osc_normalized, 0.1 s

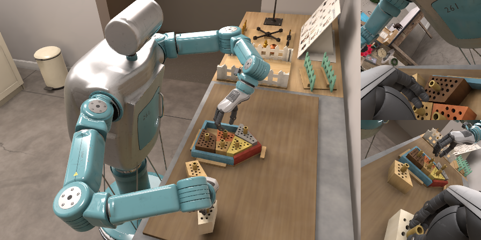R 487 -343 106, 0 0 -100, 9 100 0, 8, tips 15 33 124, 24 56 126, 6 57 125. L 464 -2 126, -3 -3 -100, 57 82 -4, 32, tips 15 -23 124, 24 -70 125, 7 -70 125. Base. Camera 637 -829 845, -30 71 -63, 94 33 -7

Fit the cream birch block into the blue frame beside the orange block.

[0.000, 0.000, 0.056, 0.000, 0.000, 0.000, 1.00, 0.000, 0.000, 0.000, 0.000, 0.000, 0.000, 0.000, 0.000, 0.000, 0.000, 0.000, 0.000, 0.000, 0.000, 0.000, 0.34, 0.000, 0.000, 0.000, 0.000, 0.000, 0.000, 0.000, 0.000, 0.000, 0.000, 0.000, 0.000]
